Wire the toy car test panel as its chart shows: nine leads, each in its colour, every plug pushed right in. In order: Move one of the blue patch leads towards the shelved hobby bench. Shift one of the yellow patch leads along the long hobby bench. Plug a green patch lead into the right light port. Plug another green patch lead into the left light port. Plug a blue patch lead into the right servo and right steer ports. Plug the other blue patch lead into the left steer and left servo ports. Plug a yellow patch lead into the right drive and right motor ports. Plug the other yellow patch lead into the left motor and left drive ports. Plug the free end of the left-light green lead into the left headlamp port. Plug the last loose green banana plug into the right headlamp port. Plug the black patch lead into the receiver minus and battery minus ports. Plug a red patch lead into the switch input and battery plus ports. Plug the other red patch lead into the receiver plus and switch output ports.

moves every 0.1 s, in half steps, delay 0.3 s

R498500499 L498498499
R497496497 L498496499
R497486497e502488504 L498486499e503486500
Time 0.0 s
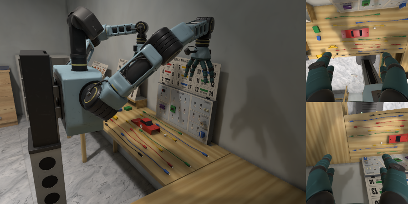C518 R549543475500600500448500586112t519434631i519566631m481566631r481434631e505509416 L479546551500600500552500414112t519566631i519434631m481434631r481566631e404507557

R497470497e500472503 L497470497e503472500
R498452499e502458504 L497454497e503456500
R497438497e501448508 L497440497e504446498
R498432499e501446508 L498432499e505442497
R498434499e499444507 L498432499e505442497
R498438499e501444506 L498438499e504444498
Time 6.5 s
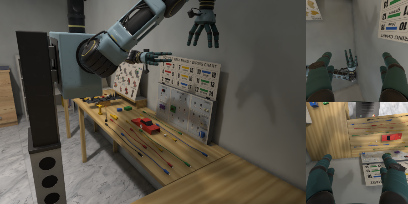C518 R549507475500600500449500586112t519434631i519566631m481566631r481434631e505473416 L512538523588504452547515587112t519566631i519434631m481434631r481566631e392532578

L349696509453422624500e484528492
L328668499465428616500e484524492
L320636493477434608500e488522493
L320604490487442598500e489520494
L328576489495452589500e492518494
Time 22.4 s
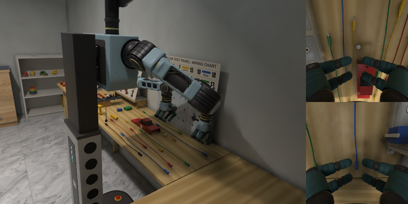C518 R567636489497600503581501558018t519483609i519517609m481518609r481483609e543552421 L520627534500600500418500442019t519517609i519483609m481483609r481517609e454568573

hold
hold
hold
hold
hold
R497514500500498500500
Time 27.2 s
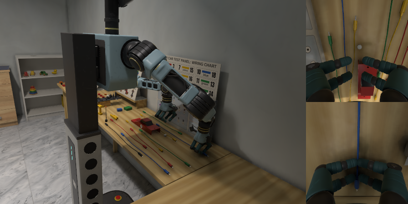C518 R566649489498600503580500560000t519495610i519508610m481510609r481489609e541559425 L521627536500600500419500441019t519517609i519483609m481483609r481517609e454568573

R571458450487496491500 L520554520
R570472438492496494500 L509544509
R557484445 L500528503
R538492461
R515502486
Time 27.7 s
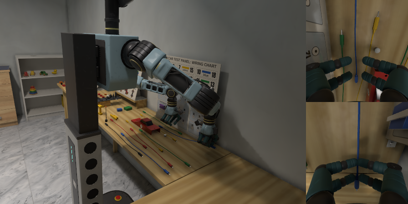C518 R578637484505600493578500562000t519494610i519508610m481510609r481489609e544552423 L531638544501600497422499437019t519517609i519483609m481483609r481517609e458568568

R496506505
R489506512
hold
hold
hold
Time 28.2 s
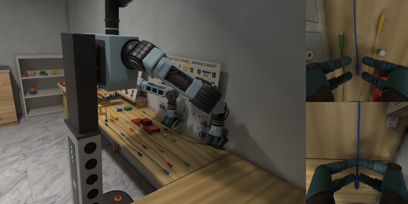C518 R584637479506599492578500563000t519494610i519508610m481510609r481489609e544552423 L531641544502600498422500437019t519517609i519483609m481483609r481517609e458568568

hold
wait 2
L492516504498496499500
L487532508498494499500
L485542511500492500500
L489542509500494500500
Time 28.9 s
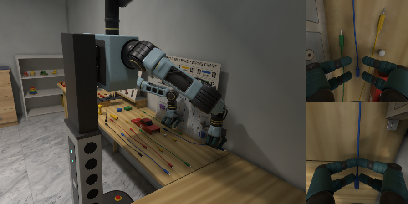C518 R583637480506599492578500563000t519494610i519508610m481510609r481489609e544552423 L531641544502600498422500437019t519517609i519483609m481483609r481517609e458568568

L492538504
L494534501
L494522501
hold
hold
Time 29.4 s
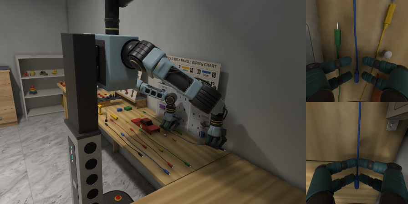C518 R583637480506599492578500563000t519494610i519508610m481510609r481489609e544552423 L529649545502600497425500434019t519517609i519483609m481483609r481517609e457570565

hold
Lm500500501r500500501
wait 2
L498502503t500495500i500505500m500504501r500496501
L498504503
Lt500495500m500504500r500496500
L496504502t500495500i500505500m500504500r500496500
Lt500495500i500505500m500504501r500496501
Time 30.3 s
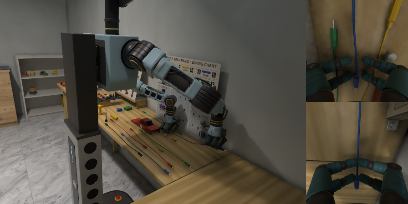C518 R583637480506599492578500563000t519494610i519508610m481510609r481489609e544552423 L529651545502600498425500434015t519515609i519484609m481484609r481516609e457571565

Lt500495500m500504501r500496501
Lt500495500i500505500m500504501r500496501
Lt500496500i500505500m500499501r500501501
Lt500495500m500498501
Lt500495500i500505500
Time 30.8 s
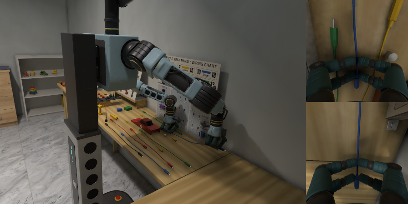C518 R583637480506599492578500563000t519494610i519508610m481510609r481489609e544552423 L529651546502600498425500434001t519508609i519491609m481490608r481510608e457571565

Lt500498499i500501499m500500501
Lt500498498i500504497m500503499r500497499
Lt500497497i500505496m500505498r500495498
hold
hold
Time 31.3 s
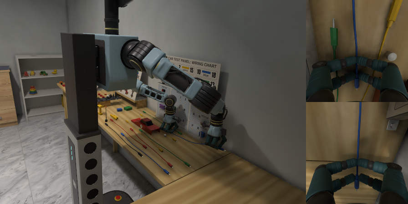C518 R583637479507599492578500563000t519494610i519508610m481510609r481489609e544552423 L529651546503600497425500434000t519505610i519492610m481489609r481511609e457571565

hold
R496500502 L492484494m500503499
R494500505 L489464487t500497498r500498499
R490500507 L485438477t500498498i500504498m500502499e487494528
R484498501502500501500 L480422466e489492529
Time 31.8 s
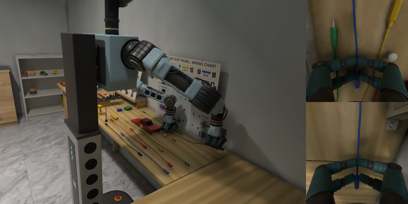C518 R583637480506599492578500563000t519494610i519508610m481510609r481489609e544552423 L529651546502600497425500434000t519505609i519492609m481491608r481509608e457571565

R473496476503500502500 L475426447500502500500
R461492444506502505500 L472440427500506500500r500498499
R448488412508504506500 L469460410499508502500
R440486392510504507500 L468474402499508502500
R437484382511504508500 L468482398499508502500
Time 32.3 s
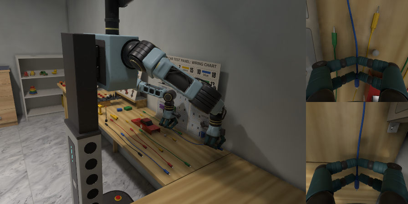C518 R581637479506600493578500563000t519494610i519508610m481510609r481489609e543551419 L526639539503600497425501434000t519506609i519492609m481490609r481509608e454570569

R439486381511504508500 L469490400500508500500
R446500391510506510500 L469506413500508500500
R457522406509504509500 L472526430500506500500
R475544432 L477546461
R491556459 L483558485
